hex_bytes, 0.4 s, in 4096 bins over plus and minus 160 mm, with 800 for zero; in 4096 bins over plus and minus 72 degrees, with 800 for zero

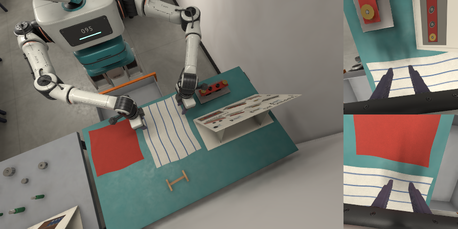R -177 834 266, 8 100 4, -37 0 93, 47. L 36 835 350, -8 100 -3, 38 0 -93, 46. Base. Camera 1758, -2 94 35, 100 2 0

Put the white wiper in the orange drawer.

82780199A800800800A1F8197E998D800800800A3A804800800
